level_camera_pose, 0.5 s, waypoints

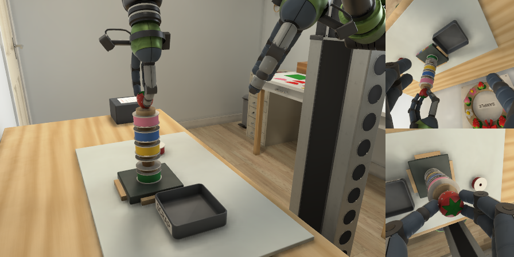R -101 159 642, -10 96 26, -33 -28 90, 25, tips 0 -22 145, 12 21 146, -12 21 146. L 110 91 495, -42 90 13, -29 0 -96, 103, tips 0 61 146, 12 -59 147, -12 -59 147. Base. Camera 388, 0 34 94, 100 0 0
R475540411490596526467472590025t500500500i500500500m500500500 L527523374458590513471500404103t500500500i500500500m500500500 B500500500

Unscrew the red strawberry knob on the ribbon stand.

R475540411472596499404472497011t500516494i500489497m500489497 L527523374458590512472500404104t500501500 B500501500
